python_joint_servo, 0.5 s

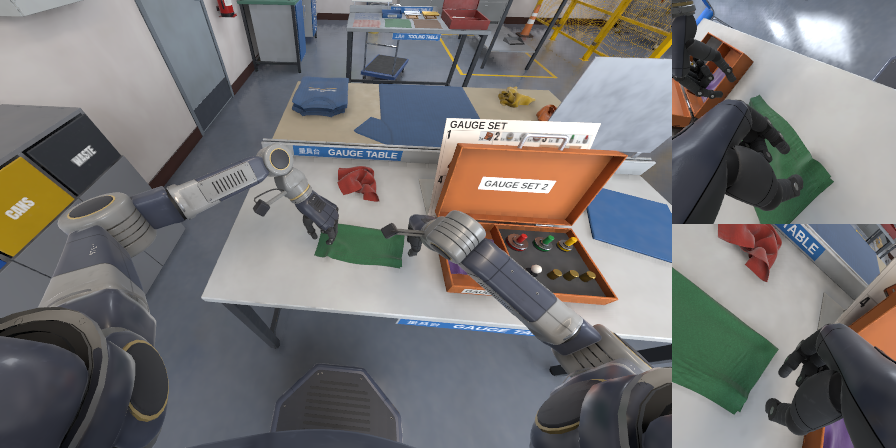R joints 55 50 -87 117 23 -87 53, 461 -161 79, 0 -1 -100, 100 -4 0, 14, tips 15 26 124, 15 68 125, 6 43 74, -10 40 67, -22 39 60. L joints 35 76 -89 78 111 -75 -73, 463 77 81, 0 0 -100, 35 94 0, 15, tips 15 -26 125, 15 -67 125, 7 -43 74, -10 -40 66, -21 -39 59. Torso joints 553. Base. Head 5 52. Camera 109 7 607, 61 5 -79, 9 -100 0
right.servo_j([0.957, 0.871, -1.523, 2.038, 0.402, -1.520, 0.916])
right.gripper.move(0.014)
right.move_thumb(0.015, 0.026, 0.124)
right.move_index(0.015, 0.068, 0.125)
right.move_middle(0.006, 0.043, 0.074)
right.move_ring(-0.010, 0.040, 0.067)
right.move_little(-0.022, 0.039, 0.060)
left.servo_j([0.618, 1.320, -1.561, 1.358, 1.931, -1.304, -1.280])
left.gripper.move(0.015)
left.move_thumb(0.015, -0.026, 0.125)
left.move_index(0.015, -0.067, 0.125)
left.move_middle(0.007, -0.043, 0.074)
left.move_ring(-0.010, -0.040, 0.066)
left.move_little(-0.021, -0.039, 0.059)
torso.move(0.553)
base.move(0.000, 0.000, 0.000)
head.move(0.088, 0.908)

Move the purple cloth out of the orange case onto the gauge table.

right.servo_j([0.957, 0.870, -1.522, 2.035, 0.402, -1.515, 0.915])
right.move_middle(0.006, 0.043, 0.073)
right.move_ring(-0.010, 0.040, 0.066)
right.move_little(-0.021, 0.039, 0.060)
left.servo_j([0.616, 1.319, -1.561, 1.354, 1.931, -1.304, -1.282])
left.move_thumb(0.015, -0.027, 0.124)
left.move_index(0.015, -0.068, 0.125)
left.move_middle(0.007, -0.044, 0.074)
base.move(0.038, -0.076, 0.003)
